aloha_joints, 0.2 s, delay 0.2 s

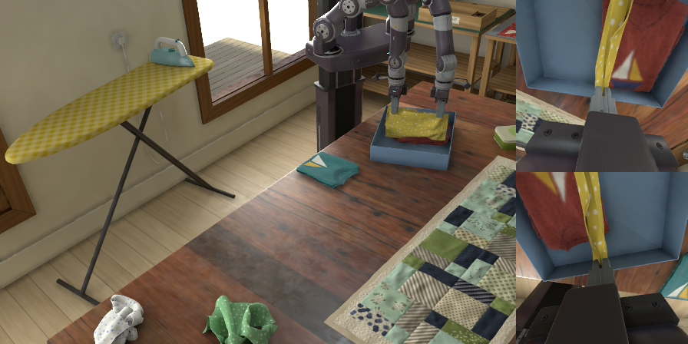R joints -32 46 10 122 0 2 -11, 326 -22 154, 1 0 -100, 69 -72 0, 3. L joints -12 41 31 84 0 23 -124, 459 105 154, 0 0 -100, -69 72 0, 3. Torso joints 853. Base. Camera 1905 -1280 1214, -77 30 -56, 41 91 -9
[-0.208, 0.710, 0.548, 1.471, 0.001, 0.410, -2.170, 0.03, -0.563, 0.797, 0.183, 2.122, -0.007, 0.029, -0.195, 0.04, 0.853, 0.000, 0.000, 0.000]

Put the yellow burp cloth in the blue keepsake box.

[-0.237, 0.838, 0.526, 1.357, 0.001, 0.414, -2.142, 0.00, -0.496, 0.894, 0.198, 2.050, -0.044, -0.014, -0.223, 0.06, 0.853, 0.000, 0.000, 0.000]
